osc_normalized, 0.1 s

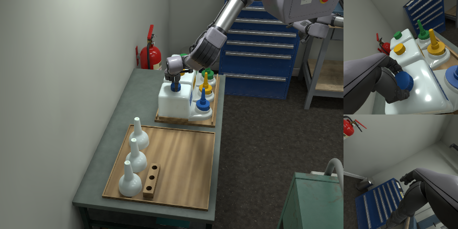R 309 -299 329, 56 -32 -77, 83 26 49, 96, tips 15 -12 123, 26 105 124, 5 106 125, -16 106 122, -40 102 103. L 257 457 194, 0 0 -100, -96 27 0, 44, tips 14 -17 124, 23 -77 125, 5 -76 125, -12 -42 56, -28 -40 51. Base. Camera -1146 997 1234, 73 -27 -63, -36 -93 -1

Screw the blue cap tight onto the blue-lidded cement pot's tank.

[0.000, 0.000, 0.000, 0.000, 0.000, 0.000, -1.00, 0.000, 0.000, 0.000, 0.000, 0.000, 0.000, 0.000, 0.000, 0.000, 0.000, 0.000, 0.000, 0.000, 0.000, 0.000, 0.000, 0.002, -0.001, -0.003, -0.001, -0.092, 0.38, 0.000, 0.000, 0.000, 0.000, 0.000, 0.000, 0.000, 0.000, 0.000, 0.000, 0.000, 0.000, 0.000, 0.000, 0.000, 0.000, 0.000, 0.000]
